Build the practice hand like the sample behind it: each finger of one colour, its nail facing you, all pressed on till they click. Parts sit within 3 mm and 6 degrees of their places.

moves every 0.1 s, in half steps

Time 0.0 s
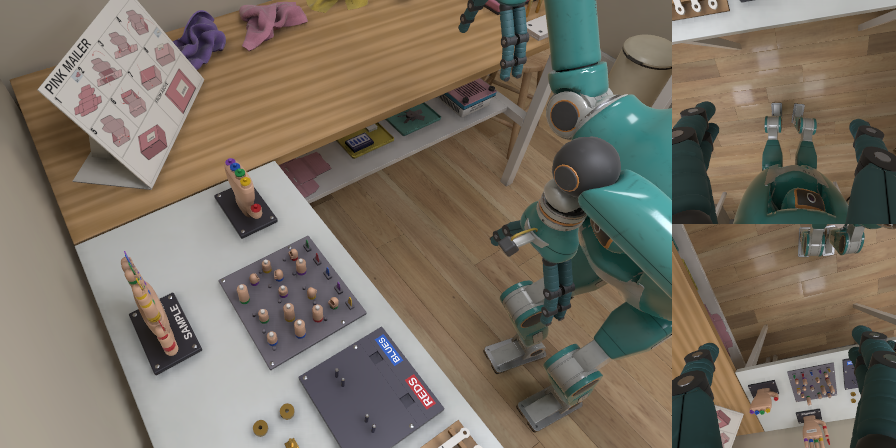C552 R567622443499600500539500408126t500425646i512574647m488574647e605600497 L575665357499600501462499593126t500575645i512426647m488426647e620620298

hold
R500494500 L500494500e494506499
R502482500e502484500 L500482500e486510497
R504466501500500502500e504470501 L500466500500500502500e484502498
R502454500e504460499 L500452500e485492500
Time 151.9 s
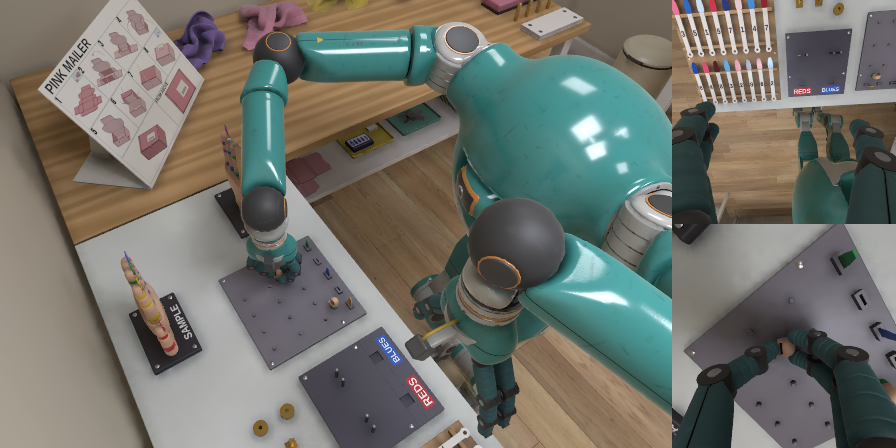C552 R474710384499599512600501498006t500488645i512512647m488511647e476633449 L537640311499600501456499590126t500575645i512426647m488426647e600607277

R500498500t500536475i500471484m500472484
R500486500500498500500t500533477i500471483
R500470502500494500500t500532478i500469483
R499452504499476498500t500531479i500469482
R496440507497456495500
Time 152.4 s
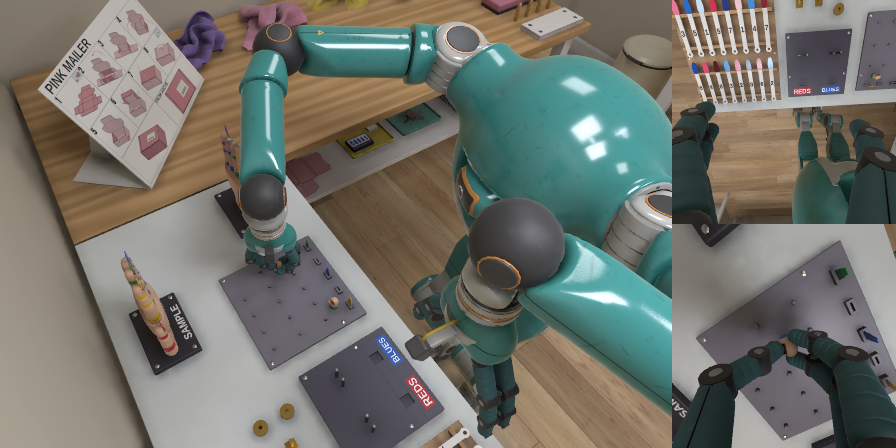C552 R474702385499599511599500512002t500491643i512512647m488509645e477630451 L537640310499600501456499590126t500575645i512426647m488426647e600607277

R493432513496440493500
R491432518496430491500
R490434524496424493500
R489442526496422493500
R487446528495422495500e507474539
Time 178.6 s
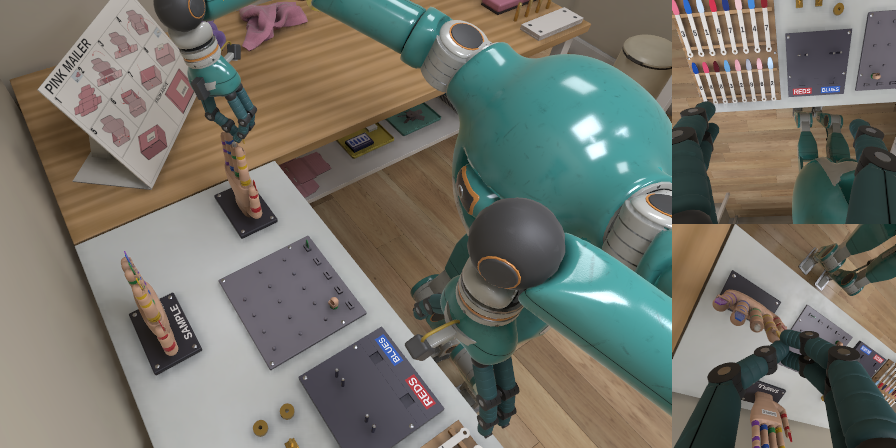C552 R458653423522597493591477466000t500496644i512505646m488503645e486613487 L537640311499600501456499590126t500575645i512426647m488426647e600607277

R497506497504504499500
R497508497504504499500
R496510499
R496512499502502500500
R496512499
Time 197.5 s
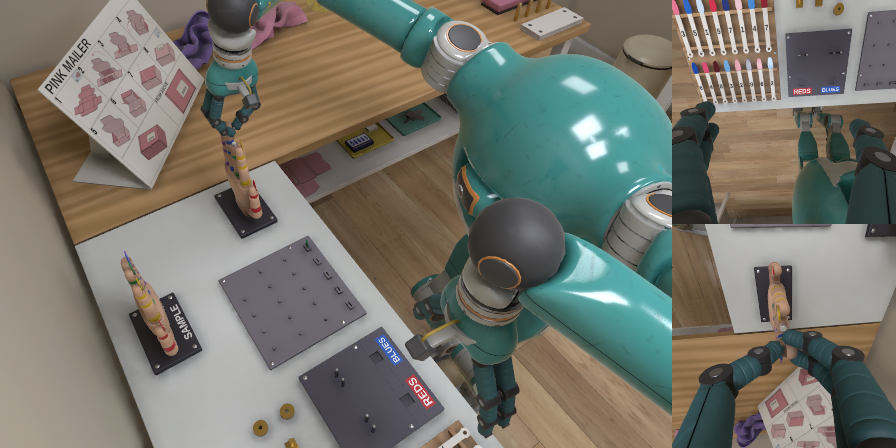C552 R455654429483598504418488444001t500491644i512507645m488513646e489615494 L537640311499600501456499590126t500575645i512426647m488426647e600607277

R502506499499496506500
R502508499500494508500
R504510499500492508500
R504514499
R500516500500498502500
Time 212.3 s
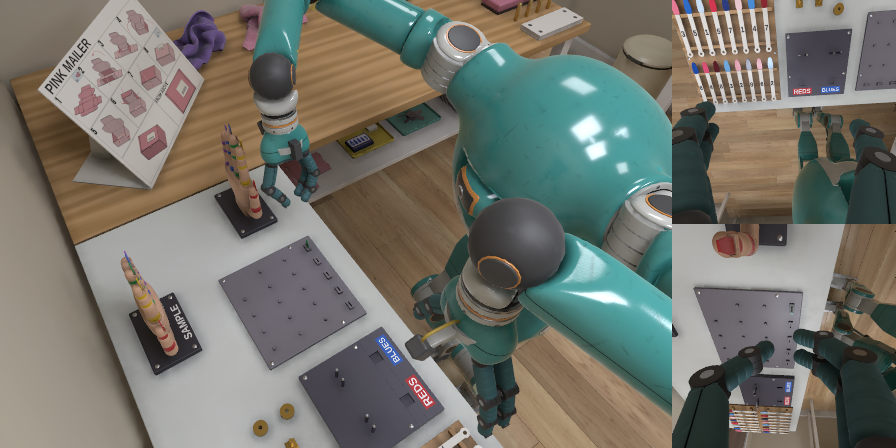C552 R483678406510597479583503555018t500482645i512517646m488517647e487617492 L537640311499600501456499590126t500575645i512426647m488426647e600607277

R516542487505578479500
R516546487505578479500
R515554489507578479500
R513556491507574479500
R508558494507564481500
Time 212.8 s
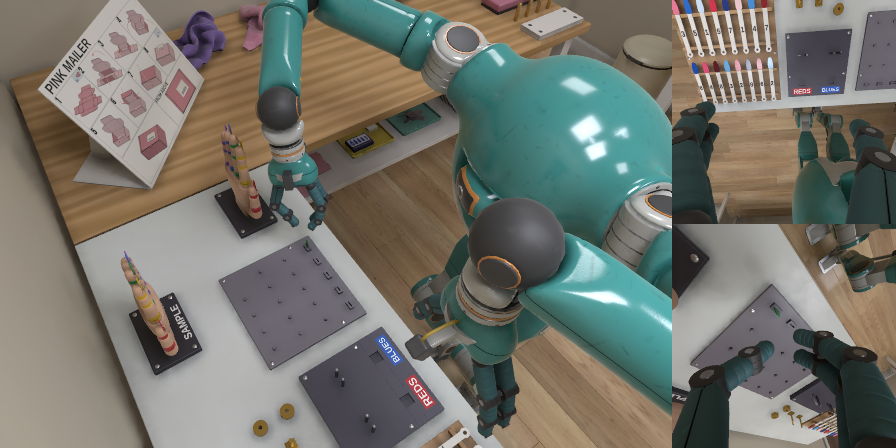C552 R487691403514596477598484493018t500482645i512517646m488517647e485621489 L537640311499600501456499590126t500575645i512426647m488426647e600607277

R505554497504550484500
R502544499502528492500
R500532500
R500518500
R500506502500500500500
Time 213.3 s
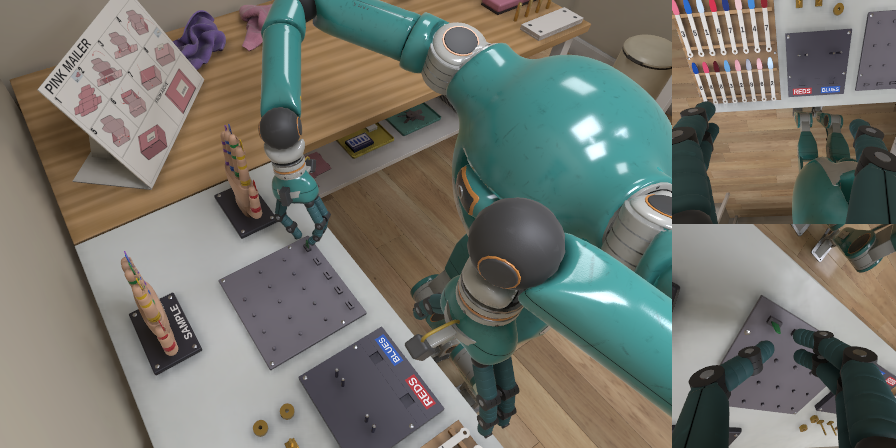C552 R488701402515596475593477470018t500482645i512517646m488517647e483625488 L537640311499600501456499590126t500575645i512426647m488426647e600607277

hold
hold
R498512500t500502500i500498500m500498499
R496524499500498498500t500507498i500496499m500494498
R498528500t500502500i500498500m500498499e496504493
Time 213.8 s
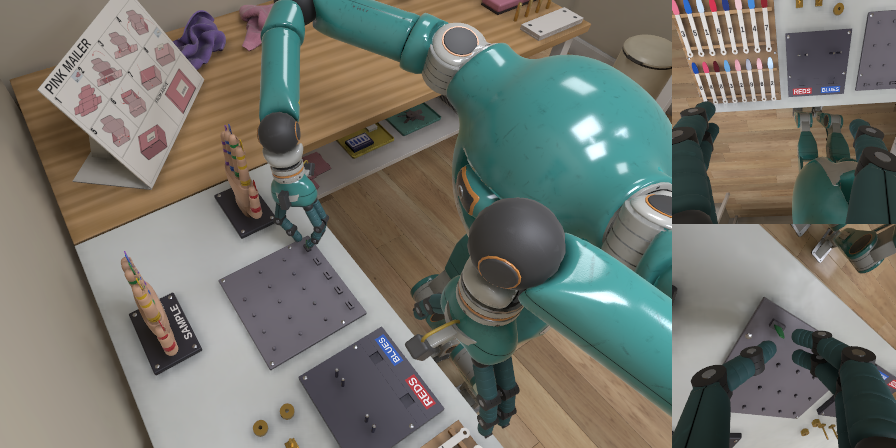C552 R487704402516596476593477470012t500485645i512515646m488514646e483626488 L537640311499600501456499590126t500575645i512426647m488426647e600607277

R500524500t500508497i500494498m500493498e497502495
Rt500498501i500500501m500502501
R500504500i500501501m500502501
hold
hold
R500500500t500503500i500496500m500496500
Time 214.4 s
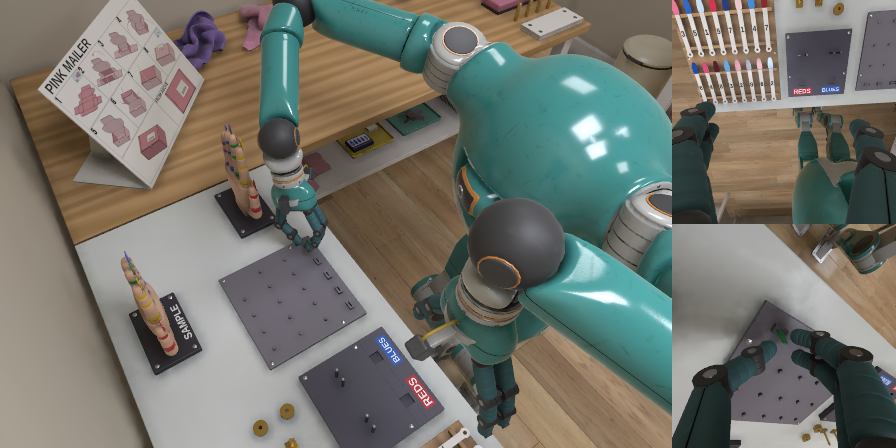C552 R487707402516596476593477470013t500484645i512514647m488515646e483627487 L537640311499600501456499590126t500575645i512426647m488426647e600607277

Rt500504500i500495500
Rt500504500i500495500m500495500
Rt500504500i500495500m500495500
Rt500504500i500495500m500495500
Rt500504500i500495500m500495500
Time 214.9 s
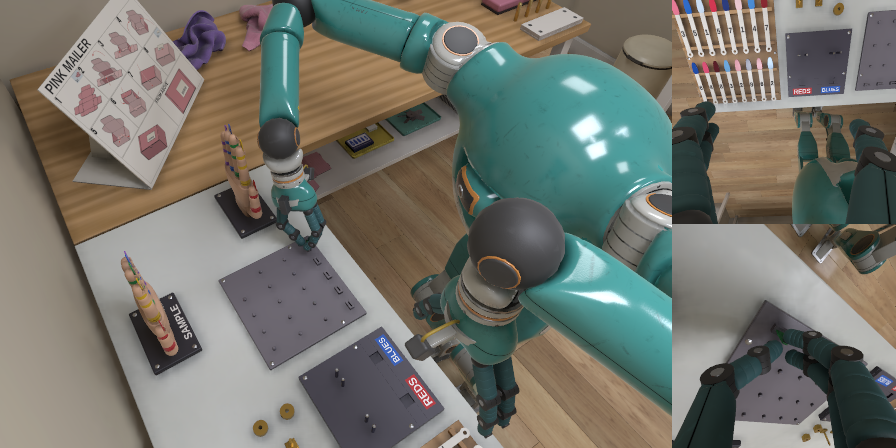C552 R487707402516596476593477470001t500490645i512508647m488508647e483627487 L537640311499600501456499590126t500575645i512426647m488426647e600607277

R500498500t500504500i500496500m500496500
R500492500t500501499i500498499m500499499
R500480500t500506498i500495498m500496498
R500464500t500510496i500491496m500493497
R498450501t500511494i500490495m500492496
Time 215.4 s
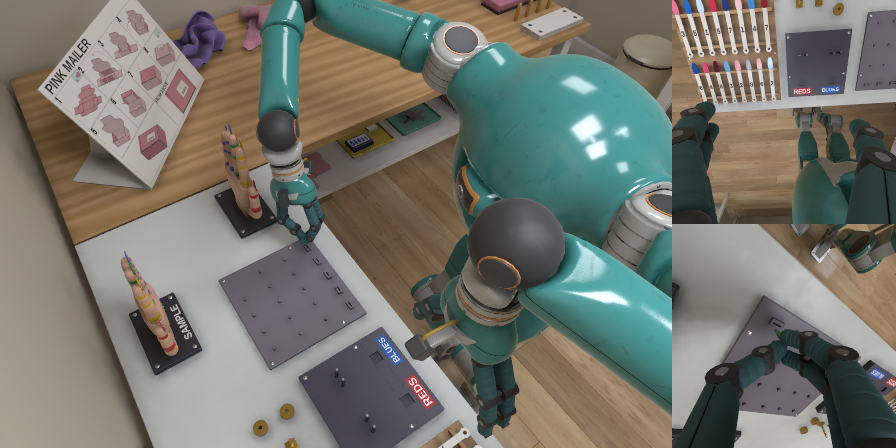C552 R487701402516596476593477470000t500495644i512504646m488503645e483625487 L537640311499600501456499590126t500575645i512426647m488426647e600607277

R490432506502500499500t500510495m500492497
R483416510503500497500i500490495
R475410516503500495500
R471410524503500495500
R464410528504500493500i500491496
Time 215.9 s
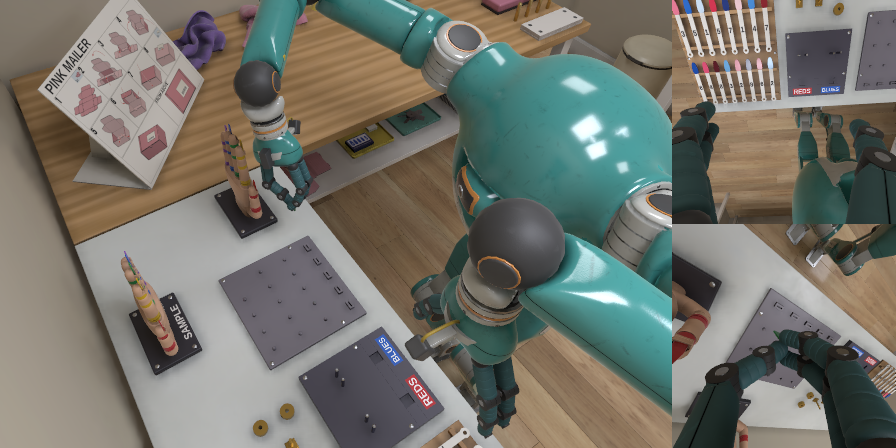C552 R481678407520596478592474470000t500495644i512504646m488502645e487618491 L537640311499600501456499590126t500575645i512426647m488426647e600607277

R460412529504502493500
R457416532504502493500e511474505
R452420535503500495500
R449422539503500495500
R446426542505500495500
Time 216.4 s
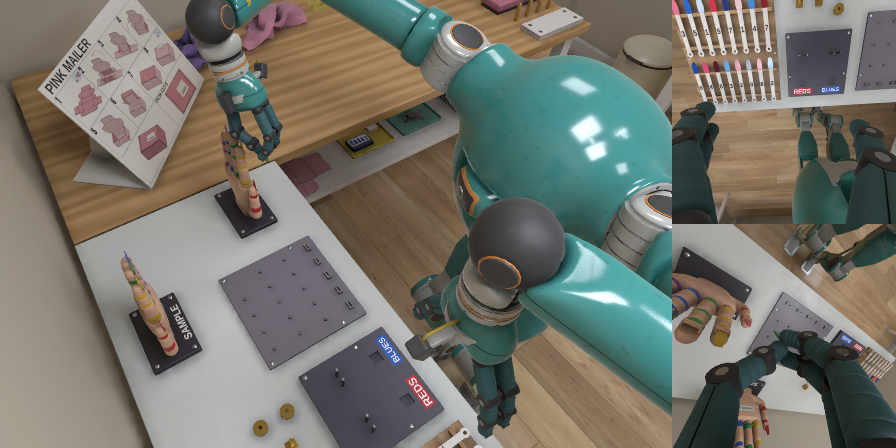C552 R468655417525595481590470468000t500495644i512504646m488502645e489612493 L537640311499600501456499590126t500575645i512426647m488426647e600607277

R441436545505500495500
R441450545503500495500
R449478541503500497500
R459504533
R477520519i500490496
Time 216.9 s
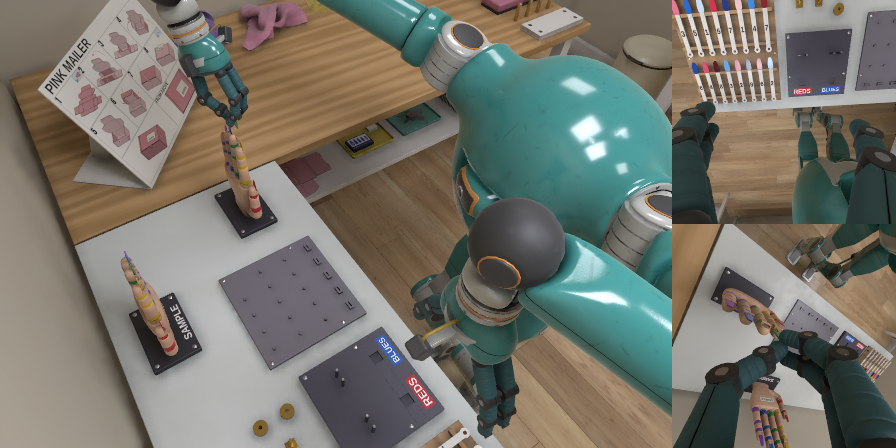C552 R455648428528594483589467467000t500495644i512504646m488502645e488611490 L537640311499600501456499590126t500575645i512426647m488426647e600607277

R492524506
R498516500
R500506500
hold
hold
R500502500500502498500
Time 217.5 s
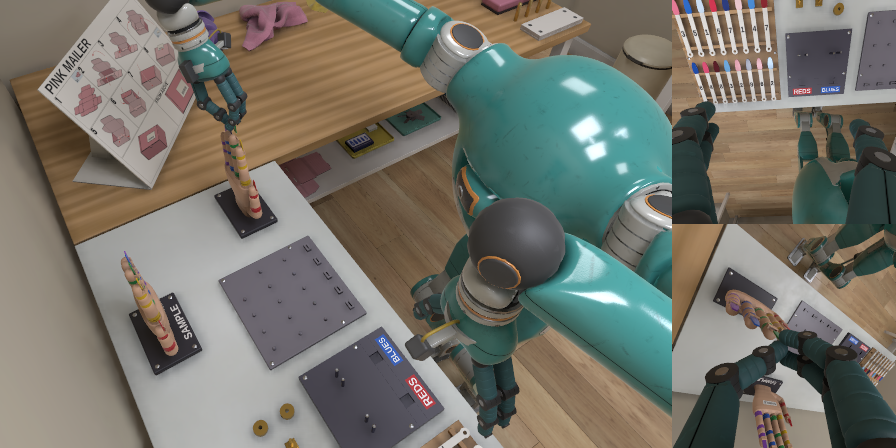C552 R454651428528595483589468467000t500495644i512503646m488502645e488612490 L537640311499600501456499590126t500575645i512426647m488426647e600607277

R498504500499504498500
R498504500496506499500
R500502500496506501500
R500504500498504500500
R500508500
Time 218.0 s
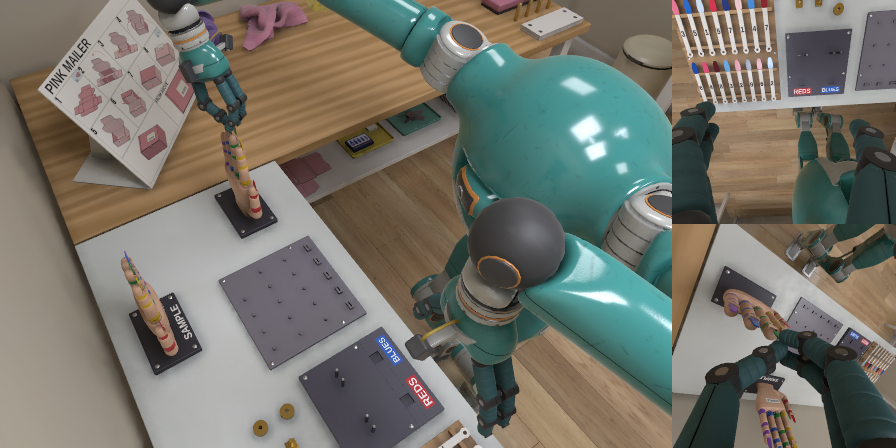C552 R454651428528594480587466464000t500495644i512503646m488502645e488612492 L537640311499600501456499590126t500575645i512426647m488426647e600607277

R498510500500502500500
R496510499
R498510500
R500512500
R500510500i500490495
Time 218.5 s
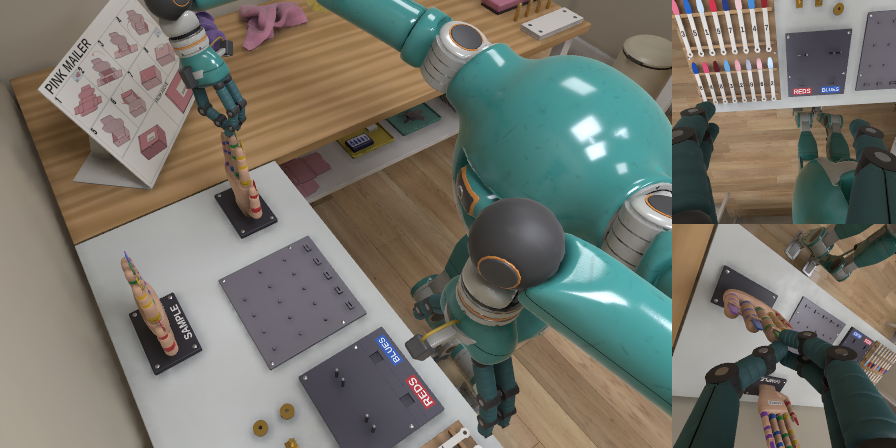C552 R454654428528594480587466463000t500495644i512503646m488502645e488613492 L537640311499600501456499590126t500575645i512426647m488426647e600607277

R500508500
R500506500
hold
hold
R498502500500510502500t500518490i500484491m500487493
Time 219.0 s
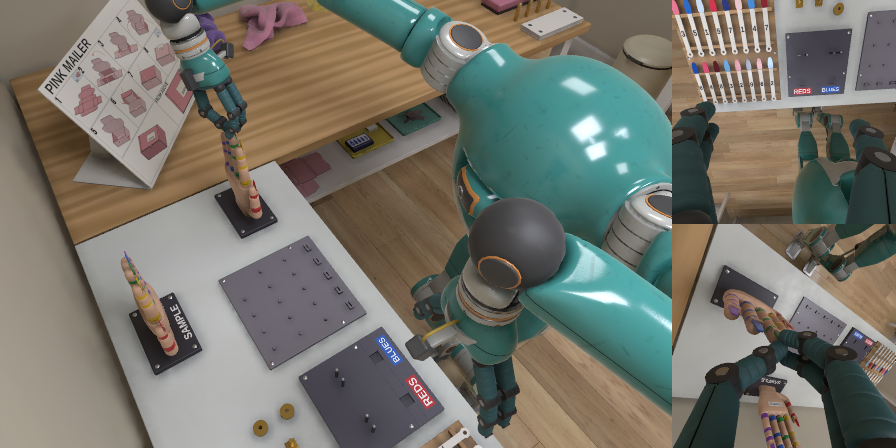C552 R454655428528594479586466463000t500495644i512503646m488502645e488614492 L537640311499600501456499590126t500575645i512426647m488426647e600607277

R498502501499520504500t500529480i500475484m500478486
R498502501500524502500t500531477i500472482m500475484
R496502501500524500500t500530477i500473483
R494502500500524500500e510490511
R494504500500522502500m500481487
